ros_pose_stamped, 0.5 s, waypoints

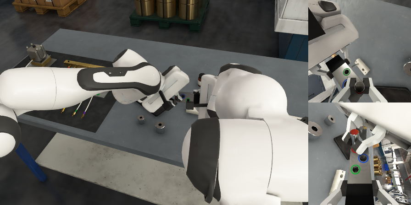R 678 -259 152, 59 71 -38, 51 3 86, 38. L 651 -185 157, 8 -67 -74, -32 69 -66, 12. Camera -16 -275 824, 68 18 -71, 20 -98 -6
right_pose: {position: {x: 0.6782, y: -0.2589, z: 0.1516}, orientation: {x: 0.427, y: 0.711, z: 0.553, w: 0.084}}
right_gripper: {position: 0.0380}
left_pose: {position: {x: 0.6512, y: -0.1848, z: 0.1571}, orientation: {x: 0.165, y: -0.918, z: 0.360, w: 0.019}}
left_gripper: {position: 0.0123}

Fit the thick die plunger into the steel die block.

right_pose: {position: {x: 0.6762, y: -0.2583, z: 0.1545}, orientation: {x: 0.425, y: 0.709, z: 0.557, w: 0.081}}
right_gripper: {position: 0.0280}
left_pose: {position: {x: 0.6505, y: -0.1838, z: 0.1572}, orientation: {x: 0.169, y: -0.919, z: 0.357, w: 0.016}}
left_gripper: {position: 0.0227}
